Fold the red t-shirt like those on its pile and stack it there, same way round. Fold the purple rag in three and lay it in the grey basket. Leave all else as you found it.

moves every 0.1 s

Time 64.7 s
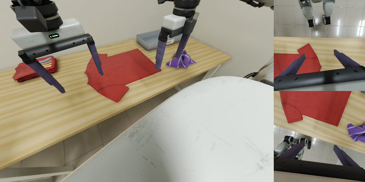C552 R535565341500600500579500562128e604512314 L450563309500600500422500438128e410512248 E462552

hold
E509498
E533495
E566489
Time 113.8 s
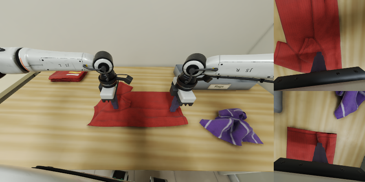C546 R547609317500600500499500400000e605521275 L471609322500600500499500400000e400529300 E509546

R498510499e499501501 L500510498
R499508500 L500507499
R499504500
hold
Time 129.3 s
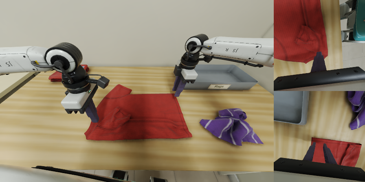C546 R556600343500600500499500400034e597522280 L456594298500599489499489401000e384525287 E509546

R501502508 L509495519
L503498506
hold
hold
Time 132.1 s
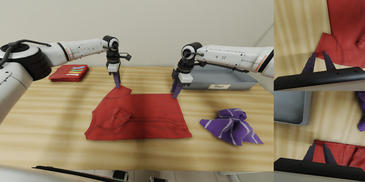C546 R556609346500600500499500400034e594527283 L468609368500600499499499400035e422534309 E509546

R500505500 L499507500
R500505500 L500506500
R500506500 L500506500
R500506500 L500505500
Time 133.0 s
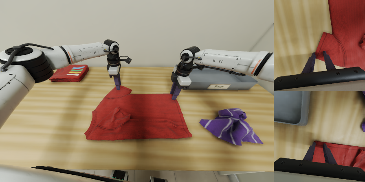C546 R556612347500600500499500400034e594529283 L468613368500600500499500400035e423536310 E509546

hold
hold
R500503500500500500504
hold
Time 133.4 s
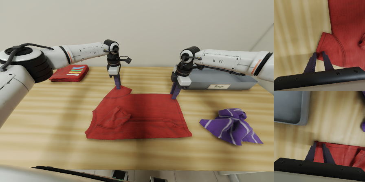C546 R556612346500600500499500400027e594529283 L468613368500600500499500400027e422536310 E509546

hold
R500503501500500500495 L500503500500500500496
hold
R500503500
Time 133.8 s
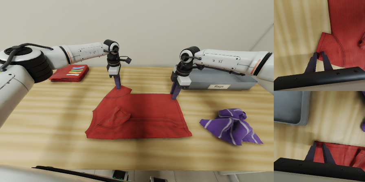C546 R556612347500600500499500400028e594529284 L468613368500600501499501400023e422536310 E509546

hold
hold
hold
R500503500500500500495 L500503500499500500494
hold
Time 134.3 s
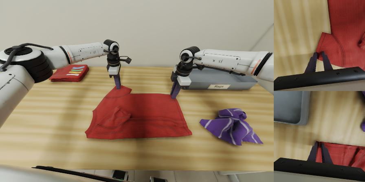C546 R556612346500600500499500400018e594529284 L468613369500600500499500400023e422536310 E509546

hold
hold
R500503501500500500494 L500503499500500500495
hold
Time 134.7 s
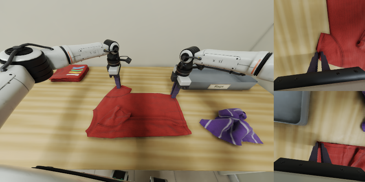C546 R556612346500600500499500400012e594529284 L468613368500600500499500400012e422536310 E509546

L499503500
hold
R500503500500500500494 L500503500499500500494
R500502500500500500494 L500503500499500500494
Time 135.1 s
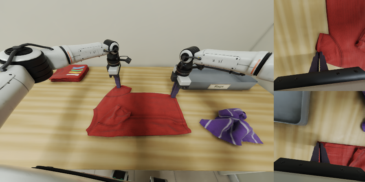C546 R556612347500600500499500400005e594529284 L468613368500600500499500400005e422536310 E509546

hold
hold
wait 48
R500500500501500500500 L500497499501500500500
R500497500502500501500 L500490498
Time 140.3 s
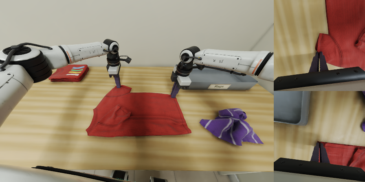C546 R556612346500600501499501400005e594529283 L468611368500600500499500400005e422535309 E509546

R500494499503500501500 L500486497502500500500
R500493499503500500500 L500484496
R500493498503500500500e505491496 L499484496501500500500
R500494498503500500500 L500484495501500500500
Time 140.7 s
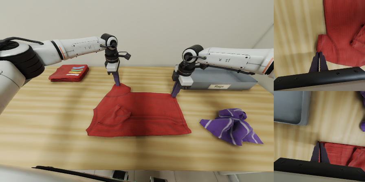C546 R556609346500600506499506400005e597526281 L468605366500600503499503400005e419532308 E509546

R500494498504500500500 L501483493502500500500
R500495497505500500500 L500483491503500500500
R500494497506500500500 L499482489503500500500
R500494495506500500500 L500481487503500500500e488486494
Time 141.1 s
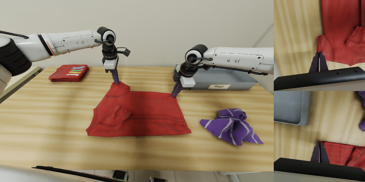C546 R556607344500599514499514401005e601523278 L468597362500600507499507400005e413528306 E509546

R500494495506500500500 L500482486503500500500
R500495494506500500500 L500485484502500500500
R500496494506500500500 L499487482502500500500
R501495494507500500500 L500488480503500500500
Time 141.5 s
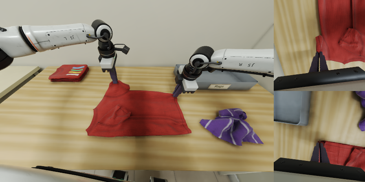C546 R556604342500597524499524403005e606521274 L468590354500599512499512401005e407523303 E509546

R500495493507500500500 L500489478503500500500
R500496492507500500500 L500489476503500500500
R500496492506500500500 L500490475503500500500
R500497491506500500500 L501492474503500500500
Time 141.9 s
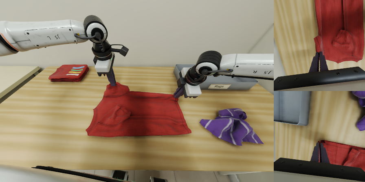C546 R556602338500594534499534406005e610519269 L468585344500598518499518402005e401520299 E509546

R500498492507500500500 L500495474503500500500
R500498492507500500500 L500497474502500500500
R500499492506500500500e506496492 L500500474502500500500
R500500493506500500500 L500502475
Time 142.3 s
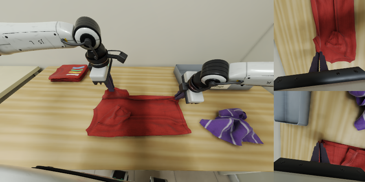C546 R556602335500590543499543410005e614518265 L468585332501598522499522402005e396519296 E509546

R500501492506500500500 L500505474501500500500e495497495
R500501492506500500500 L500508473501500500500e495497495
R500502492506500500500 L500510474501500500500
R500503493506500500500 L500511476501500500500
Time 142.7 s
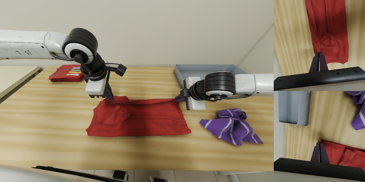C546 R556602331500586552499552414005e617519262 L468588321501597524499524403005e393518294 E509546

R501503494506500500500 L500512479501500500500
R501503494506500500500 L500511481501500500500
R500503495505500500500 L500511484
R500503495505500499500 L501511486
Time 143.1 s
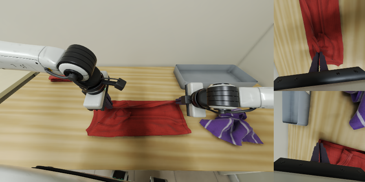C546 R556603329500581559499559419005e619522260 L468593313501597526499526403005e393520294 E509546

R500503496505500499500 L501511487
R500503496504500500500 L500511487
R501504496504500500500 L500511488
R501504496505500500500 L500512490
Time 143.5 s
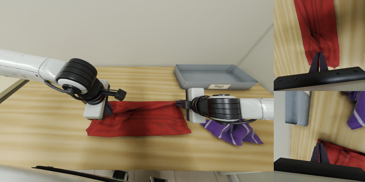C546 R557605327501577564499564423005e621525259 L468598307501597526499526403005e393522294 E509546

R500504497505500500500 L500512491
R500504498505500500500 L500512492
R500505497504500500500 L500513494
R500505498504500500500 L500513496
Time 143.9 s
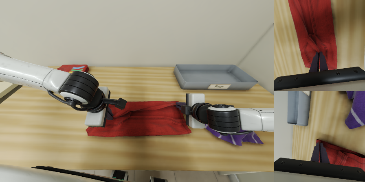C546 R557607326501572570499570428005e622529258 L468604304501597525499525403005e394524296 E509546

L500508498
hold
hold
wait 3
R501499500496500500507 L500500500499500500506
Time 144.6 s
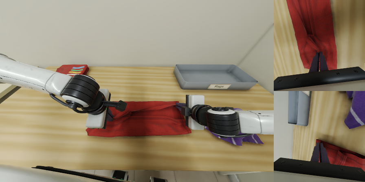C546 R556607326501571570499570429005e622530258 L468605304501597525499525403005e394526296 E509546

R500499499493500500518e497486502 L501500500498500500517e501496500
R500499499491500500500 L500500500497500500500
R501500499490500500520 L500500499496500500519
R500501499489500500500 L500501498495500500500
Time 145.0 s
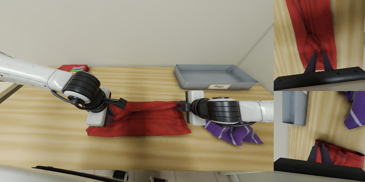C546 R557607325501579561499561421025e621524259 L468605304501598521499521402024e394525296 E509546

R500502499487500500500 L500501497494500500500
R500502498486500500500 L500502496493500500500
R500502497487500500500 L500502495493500500500
R499502496487500500500 L500501495495500500500
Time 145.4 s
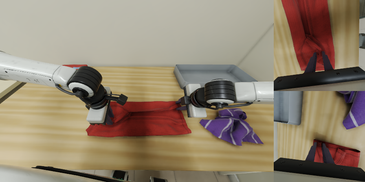C546 R557608325501590544499544410025e618520261 L468606302500599511499511401024e394526296 E509546

R500502495487500500500 L500501495496500500503
R500503493487500500500 L500502493497500500500
R500503492487500500500 L501502492497500500500
R500503491487500500500 L501501491497500500500
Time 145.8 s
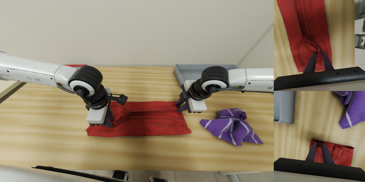C546 R556609322500597525499525403025e614519265 L468606299500600506499506400027e394526296 E509546

R500503491487501500500e492498508 L501501490497500500500
R500502491490500500500e493497506 L501501490497500500500
R500501491493500500500 L500501491497500500500
R500501491494500500500 L500501491497500500500
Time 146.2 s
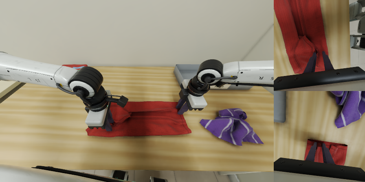C546 R556610318500600510499510401025e612518267 L468606295500600501499501400027e394526296 E509546

R500501492494500500500 L501501492497500500500
R500501493494500500500 L501500495497500500500
R500500494494500500500 L500500497497500500500
R500498497 L500498498
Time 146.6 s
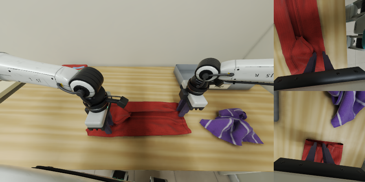C546 R556610315500600501499501400025e611518268 L469607293500600497499497400027e394527296 E509546

R500494499 L500495499
R500489500 L500491500
R500487500 L500488500
R500485500 L500486500
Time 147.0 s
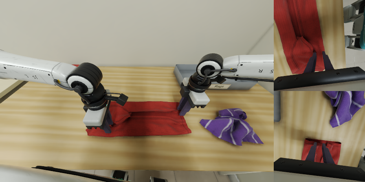C546 R556606315500600500499500400025e611517268 L469603292500600497499497400027e394525296 E509546

R500484500 L500485501
R501484501 L501485502e501489498
R502485504 L501485503501500500500
R502484506 L502484506
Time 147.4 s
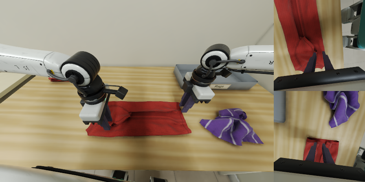C546 R557599315500600500499500400025e611514266 L469596293500600497499497400027e394521295 E509546

R503484507 L503484509501500500500
R504483509 L504483511502500500500
R504483510 L504483511
R502489507 L503489507
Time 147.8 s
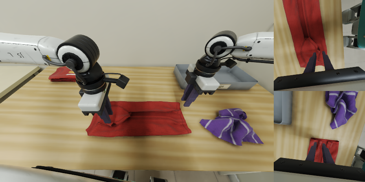C546 R558591319500600500499500400025e610512266 L471589297501600500499500400027e395518295 E509546

hold
R500500500
hold
B500500499
B500500490
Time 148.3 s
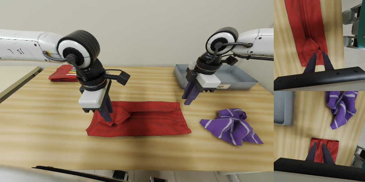C546 R558590319500600500499500400025e610512266 L471588298500600500499500400027e395518295 E509546

B500500476
B500500468
R501500500 B500500474
hold
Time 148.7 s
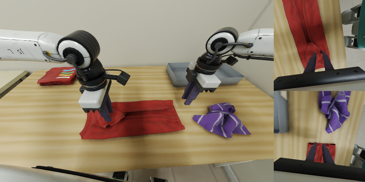C546 R558591319500600500499500400025e610512266 L471588298500600500499500400027e395518295 E509546

R499500500
hold
hold
hold
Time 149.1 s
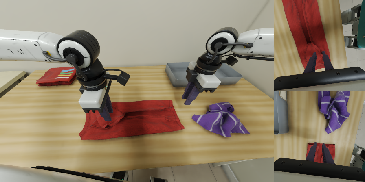C546 R558590319500600500499500400025e610512266 L471588298500600500499500400027e395518295 E509546

R497500505500506500504 L508500498500506500500
R493500509500512500506 L516500495501512500503
R492500511500514500500 L519500495501514500500
R493500511500515500500 L519500495500515500505
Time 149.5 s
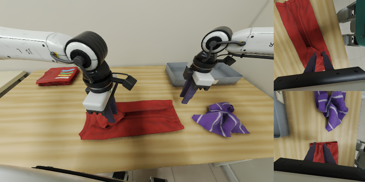C546 R556590323500600500485500401031e607511269 L476588296500600500485500401027e401517298 E509546

R493500510500515500500 L519500496500515501500
R493501510500514500504 L520500496501514501507
R493501509500514500500 L520500496501514500500
R493501508500514500500 L520500497501514499500
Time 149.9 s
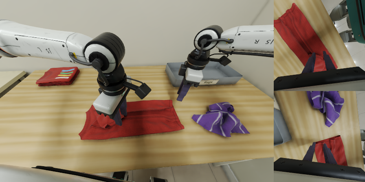C546 R553591326500600499466500406035e603511272 L484588295499600501466501406034e411516303 E509546

R494501508500514500500 L520500498501514500500
R495501508500514500504 L521500497500514500504
R495501506500514500500 L521500498500514500500e522497505
R494501505500514500500 L521499499501514500500
